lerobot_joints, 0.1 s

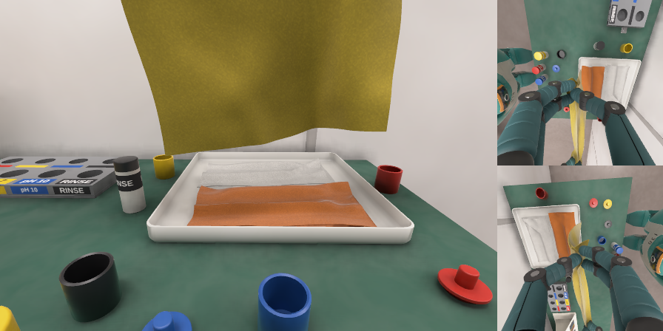R joints 131 58 -72 98 -61 104 74, 431 -98 1144, 0 0 -100, -100 2 0, 0, tips 0 -7 142, 12 6 145, -12 8 145. L joints 131 59 -73 98 -62 103 71, 435 99 1143, 1 1 -100, 100 -2 1, 0, tips 0 -5 141, 12 -15 144, -12 -15 145. Torso joints 430. Base. Head 0 20. Camera 196 -1 1006, 94 0 -34, 0 -100 0
{"right_j1.pos": 131.0, "right_j2.pos": 58.3, "right_j3.pos": -71.5, "right_j4.pos": 97.6, "right_j5.pos": -61.0, "right_j6.pos": 103.8, "right_j7.pos": 74.4, "right_grip.pos": 0, "right_thumb_x.pos": 0.0, "right_thumb_y.pos": -7.0, "right_thumb_z.pos": 141.8, "right_index_x.pos": 11.5, "right_index_y.pos": 6.3, "right_index_z.pos": 145.4, "right_middle_x.pos": -11.5, "right_middle_y.pos": 8.3, "right_middle_z.pos": 145.2, "left_j1.pos": 131.4, "left_j2.pos": 58.7, "left_j3.pos": -72.5, "left_j4.pos": 97.6, "left_j5.pos": -61.5, "left_j6.pos": 103.2, "left_j7.pos": 71.4, "left_grip.pos": 0, "left_thumb_x.pos": 0.0, "left_thumb_y.pos": -5.3, "left_thumb_z.pos": 140.6, "left_index_x.pos": 11.5, "left_index_y.pos": -14.9, "left_index_z.pos": 144.1, "left_middle_x.pos": -11.5, "left_middle_y.pos": -15.3, "left_middle_z.pos": 144.7, "t1.pos": 430.3, "forward.pos": 0.0, "left.pos": 0.0, "turn_left.pos": 0.0, "pan.pos": -0.1, "tilt.pos": 20.1}

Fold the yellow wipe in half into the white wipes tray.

{"right_j1.pos": 131.1, "right_j2.pos": 58.2, "right_j3.pos": -71.5, "right_j4.pos": 97.7, "right_j5.pos": -61.0, "right_j6.pos": 103.8, "right_j7.pos": 74.5, "right_grip.pos": 0, "right_thumb_x.pos": 0.0, "right_thumb_y.pos": 14.3, "right_thumb_z.pos": 129.1, "right_index_x.pos": 11.5, "right_index_y.pos": -15.4, "right_index_z.pos": 133.5, "right_middle_x.pos": -11.5, "right_middle_y.pos": -11.6, "right_middle_z.pos": 134.6, "left_j1.pos": 131.4, "left_j2.pos": 58.9, "left_j3.pos": -72.4, "left_j4.pos": 97.9, "left_j5.pos": -61.5, "left_j6.pos": 103.1, "left_j7.pos": 71.5, "left_grip.pos": 0, "left_thumb_x.pos": 0.0, "left_thumb_y.pos": -25.0, "left_thumb_z.pos": 126.2, "left_index_x.pos": 11.5, "left_index_y.pos": 1.0, "left_index_z.pos": 137.4, "left_middle_x.pos": -11.5, "left_middle_y.pos": 5.3, "left_middle_z.pos": 135.9, "t1.pos": 430.3, "forward.pos": 2.8, "left.pos": -9.0, "turn_left.pos": 0.0, "pan.pos": 0.0, "tilt.pos": 20.1}
